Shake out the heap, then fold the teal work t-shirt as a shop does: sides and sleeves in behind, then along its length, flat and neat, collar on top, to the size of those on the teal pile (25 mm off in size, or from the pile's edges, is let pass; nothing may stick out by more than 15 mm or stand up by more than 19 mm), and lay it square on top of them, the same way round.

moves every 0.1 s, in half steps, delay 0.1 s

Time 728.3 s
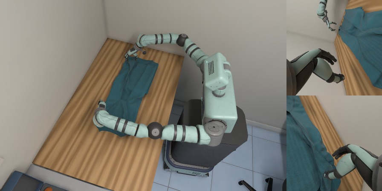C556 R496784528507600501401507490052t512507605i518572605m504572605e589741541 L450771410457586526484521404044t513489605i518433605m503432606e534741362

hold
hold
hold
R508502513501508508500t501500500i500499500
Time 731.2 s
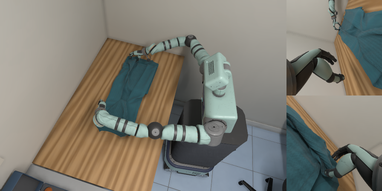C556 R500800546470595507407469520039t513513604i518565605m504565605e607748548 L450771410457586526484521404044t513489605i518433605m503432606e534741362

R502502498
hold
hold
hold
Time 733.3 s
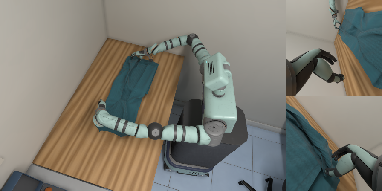C556 R504801546469595505406469517037t514515605i518565605m504565605e610746549 L450771410457586526484521404044t513489605i518433605m503432606e534742362

R512500498t499492500
R508500499500498500500
Rt498492500
hold
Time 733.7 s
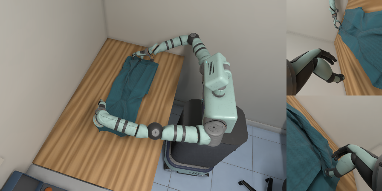C556 R505801545469595505406469516039t513514604i518565605m504565605e611745550 L450771410457586526484521404044t513489605i518433605m503432606e534742362

hold
hold
Rt498493500
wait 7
Rt497493501
hold
hold
R504502499
hold
Rt498493499
hold
hold
hold
Rt498493500
R502500498
R497500494502498500500 B500500497
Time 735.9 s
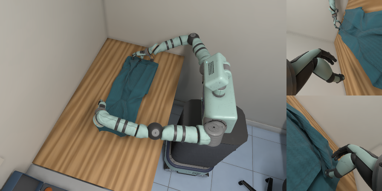C556 R505801545469595505406469516040t512513604i518565605m504565605e611745549 L450771410457586526484521404044t513489605i518433605m503432606e534742362

R492502489 B500500494
R487502484500496500500 B500500492
R483500478500494500500t499494500 B500500489
R478502473500494500500 B500500486
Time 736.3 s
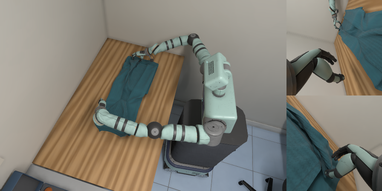C556 R505801545470595505406469515040t512512604i518565605m504565605e612746549 L450771413457586527483521404044t513489605i518433605m503432606e533742365

R475502470500494500500 B500500484
R471502465500494500500t499495501 B500500482
R466500462500492502500 B500500481
R465500458500492502500 B500500480
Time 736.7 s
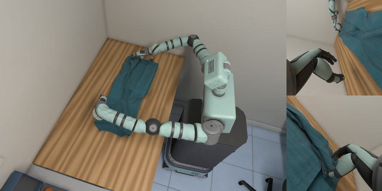C556 R505801545470595505406469516040t512513604i518565605m504565605e613749549 L450771423459586529478521405044t513489605i518433605m503432606e530742371

R464502457502492500500 B500500478
R462502456502490500500t500495500 B500500477
R462502456500490500500t500495500 B500500478
R463502456500490500500 B500500478
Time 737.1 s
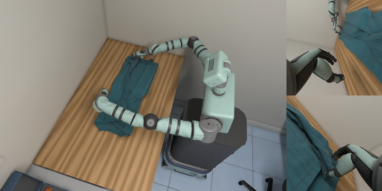C556 R505801545470595505406470516040t513513605i518565605m504565605e613753548 L452771436461586532471521407044t513489605i518433605m503432606e528742378

R462502457501490502500 B500500478
R464502459501492502500t499495500 B500500479
R468502460500492500500 B500500481
R470502464500492500500 B500500483
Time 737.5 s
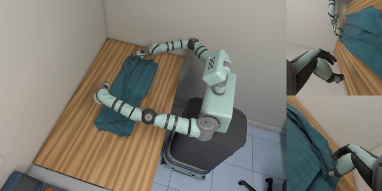C556 R506801546470595505406469516040t513513605i518565605m504565605e614755547 L453771449463586534465521409044t513489605i518433605m503432606e526742386

R474502469501494502500 B500500485
R479502474501496502500t499496500 B500500486
R482502477500496500500 B500500489
R487502484502496499500 B500500492
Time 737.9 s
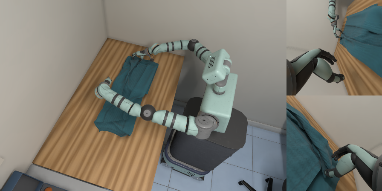C556 R506801546470595505406469516039t513513605i518565605m504565605e614756546 L455771458465586536461521410044t513489605i518433605m503432606e525742391

R493502488 B500500494
R498502494
Rt498495500
hold
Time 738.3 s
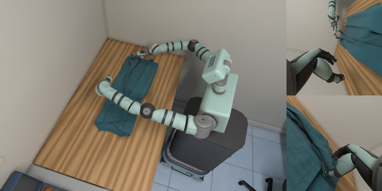C556 R506801546470595505406469516039t513513605i518565605m504565605e614757545 L456771460465586536460521411044t513489605i518433605m503432606e524742392

hold
R502498499 L517502510502486495500
L534508522503472488500t500499500i500501500m500501500
Rt497495500 L540512526505470487500
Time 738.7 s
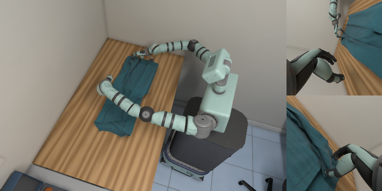C556 R506801546470595505406470516040t513513604i518565605m504565605e614757545 L459772463465588533470523407044t513489604i518433605m503433606e523748384

L538510527505470487500t500498500
L538510527504470485500t500499500
Rt498497500 L536510528504470485500m500501500
L536512528505468487500i500501500
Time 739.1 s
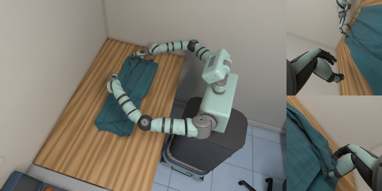C556 R506801546470595505406469516041t512512604i518565605m504565605e614757545 L466775469468590528495528404042t513488605i518434605m503433606e522752377

L536512528505468487500t500499500
L536510528504470485500t500495499i500504499m500502499
Rt499498500 L536510528504470485500t500499500i500501500m500501500
L534510529505470487500m500501500
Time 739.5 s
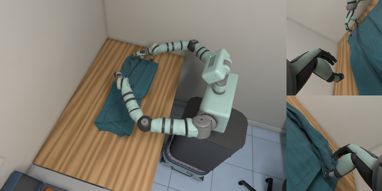C556 R506801546470595505406469516040t512512604i518565605m504565605e614757545 L474778475471593523521530407037t513485604i518436605m503435605e522751377

L533510527505470487500t500501500i500500501e502494521
L533510527504468485500
Rt499498500 L533508527504468485500i500501500
L534510529504468485500t500499500m500501500
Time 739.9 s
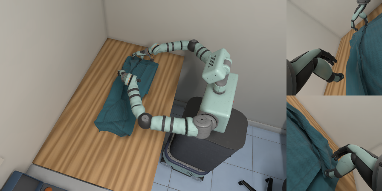C556 R506801546470595505406469516040t512512604i518565605m504565605e614757545 L481781482476595520546530416038t513486604i518436606m503435605e523750382

Rt499499500 L533510527505468487500t500500501i500501499
L533510527505468487500t500496500i500504500m500502500
L531508526503470488500t500499500i500501500m500501500
L519504514503482492500i500499500
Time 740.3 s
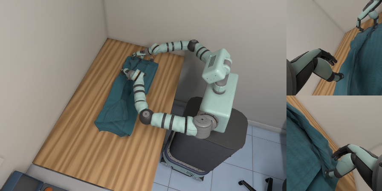C556 R506801546470595505406470516040t513513604i518565605m504565605e614757545 L488784488481596518567526431034t513484604i518439605m503437605e525752390

L508500503
Li500499500
hold
Rt499499500
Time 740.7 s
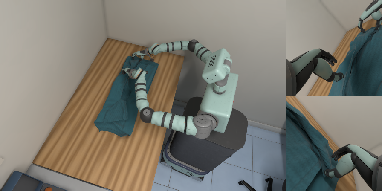C556 R506801546470595505406470516040t513513604i518565605m504565605e614757545 L489784489481597518569526433035t513485604i518437605m503437605e525753391

L508502508500496500500
L519512524500488500500
L527518538500484500500t500499500i500501500m500501500
L531518541500482500500
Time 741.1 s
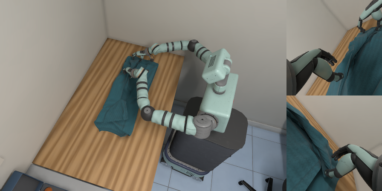C556 R506801546470595505406470516040t513513604i518565605m504565605e614757545 L492787494480597517574526438035t513485604i518437605m503437605e528754397

Rt499500500 L524514531500486500500
hold
L504498498
L500496496501500502500
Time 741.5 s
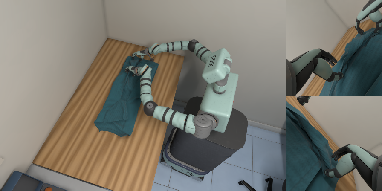C556 R506801546470595505406470516039t513513604i518565605m504565605e614757545 L495789498479597515578526443034t513484604i518438605m503438605e530755403

hold
hold
L495510504498496496500
L488522507496490495500
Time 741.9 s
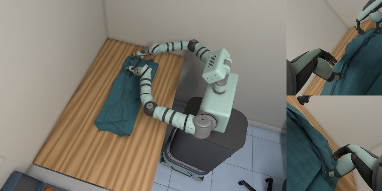C556 R506801546470595505406470516039t513513604i518565605m504565605e614757545 L495790498480597515579525444034t513484604i518438605m503438605e531756404

L486524508496488495500
L488522507498490494500
Rt498500501 L493516503498494496500
L496510500
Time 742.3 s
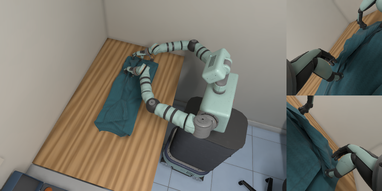C556 R506801546470595505406470516039t513513604i518565605m504565605e614757545 L492796500483598511583520449034t513484604i518438605m503438605e535756410

L497506499
R501498497 L497506499
Rt499499500 L497506499
L497506499
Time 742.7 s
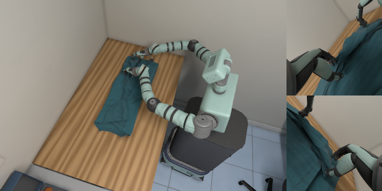C556 R506801546470595505406470516039t512513605i518565605m504565605e614756545 L491798501482598511583521449034t513484604i518438605m503438605e535757411

Rt499499499
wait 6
L500496496
hold
hold
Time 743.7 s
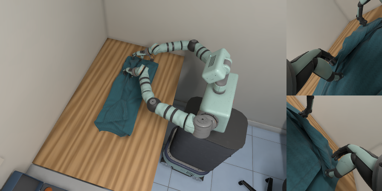C556 R506801546470595505406470516039t512513604i518565605m504565605e614757545 L490799501482598511583521449034t513484604i518438605m503438605e535757411

hold
Li500501500
Rt500499500 L503496497499500498500t500495499i500504499m500502499
L501496497t500498500i500502500m500502500
L501496497499500498500t500496500i500504500m500505500
Rt499500501 L501498497499500498500t500497500i500503500
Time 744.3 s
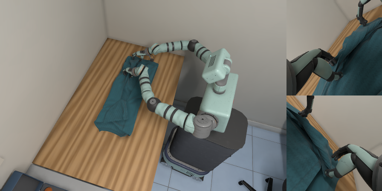C556 R506801546470595505406469516039t513513604i518565605m504565605e614757545 L490799501483598510584519449029t513481604i518440605m503439605e536757411

L501498497499500498500t500497500i500504500m500505500
L501496497499500498500t499497500i500504500m500504500
L501496497499500498500t499497500i500504500m500505500
L501496497499500498500t500497500i500504500
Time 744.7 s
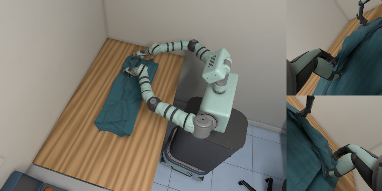C556 R506801546470595505406469516039t513513605i518565605m504565605e614756545 L490799501485598509584518449020t513478604i518445605m503445605e536757412

L503496497499500498500t500497500i500504500m500504500
Rt500499499 L503498497499500498500t500496500
L501498497499500498500i500504500m500504500
L499496498499500498500t500496500
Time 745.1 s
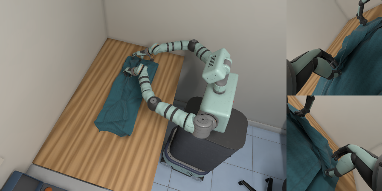C556 R506801546470595505406470516039t513513605i518565605m504565605e614756545 L490799501486599509584516448012t513474604i518449605m503450605e536756413

L501496497499500498500t500496500i500505500m500505500
Lt500496500i500505500m500505500
L500496496497500499500t500496500i500505500m500505500
Lt500496500i500506500m500505500
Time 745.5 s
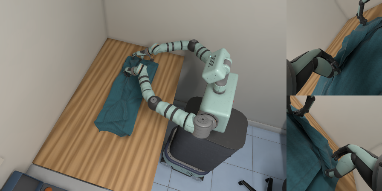C556 R506801546470595505406470516039t513513604i518565605m504565605e614757545 L490799501488599508584515448003t513470604i518454606m503455605e537756414

Lt500496500i500506499m500505500
Lt500495500i500506499m500506500
Lt500493499i500506498
Rt499500501 Li499505498m500503498
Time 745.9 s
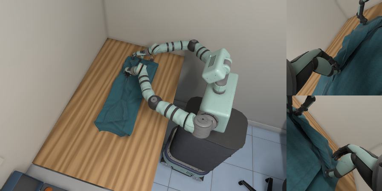C556 R506801546470595505406469516039t513513604i518565605m504565605e614757545 L490799501488599507584514448000t513470605i518457606m503458607e537756414

Lt501484494i498510496m501506496
Lt502477491i497514494m501509495
Lt503475490i498516493m501510495
hold
hold
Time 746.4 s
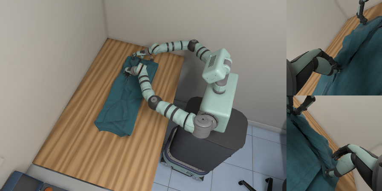C556 R506801546470595505406470516039t513513605i518565605m504565605e614756545 L490799501488599507584514448000t512468605i519459605m504460607e537756414

Lt503476490i497515493
Rt499499499
L503492497
L501486497
Rt500499500 L501482497
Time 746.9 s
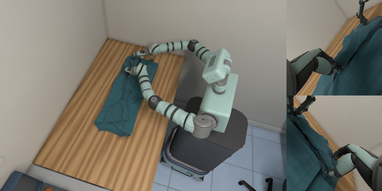C556 R506801546470595505406470516039t513513604i518565605m504565605e614757545 L490798501488599507584514448000t513468605i519459605m506459607e537755414

L501480497
L500480496
L500482496
L501482497
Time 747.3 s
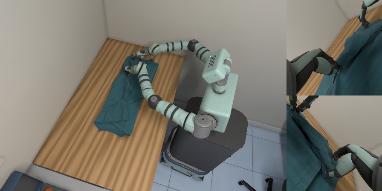C556 R506801546470595505406469516039t513513604i518565605m504565605e614757545 L489795501488599507584514448000t513468605i519459605m506459607e537754414

L501480497
L501484497
hold
hold
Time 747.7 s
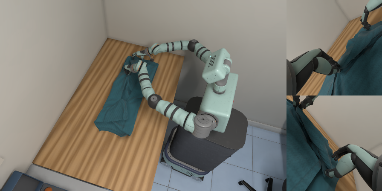C556 R506801546470595505406469516039t513513604i518565605m504565605e614757545 L489792501488599507584514448000t513468605i519459605m506459607e537752414

L502496495
hold
hold
hold
R501486497t499500501
